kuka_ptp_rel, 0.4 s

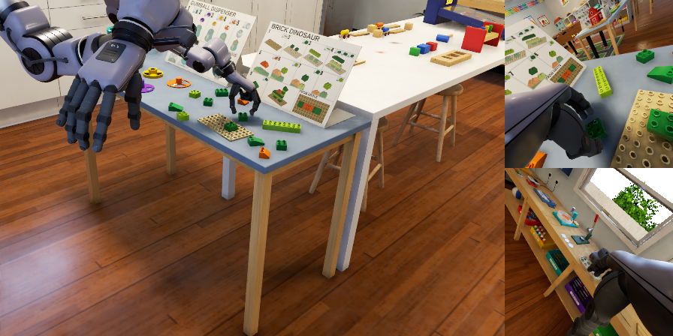R joints 40 -4 75 -51 -107 67, 574 -363 346, -3 -14 -99, 9 -99 13, 96, tips 15 -12 123, 26 105 124, 5 106 125, -16 106 122, -40 102 103. L joints -15 31 86 12 -38 41, 389 509 36, 5 -8 -100, -87 -49 0, 45, tips 15 -16 124, 23 -76 126, 5 -76 125, -11 -40 66, -27 -38 59. Torso joints 621. Base. Camera 1041 -899 677, -34 80 -49, 90 42 6

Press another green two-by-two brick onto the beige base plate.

L: PTP_REL {A1 1.28, A2 -1.52, A3 -3.25, A4 -0.38, A5 2.01, A6 -1.49}
L: GRIP(30.9)
L: SET_thumb({thumb_x 0.1, thumb_y -4.9, thumb_z 0.0})
L: SET_index({index_x -0.7, index_y 8.4, index_z 0.0})
L: SET_middle({middle_x 0.0, middle_y 6.7, middle_z 0.0})
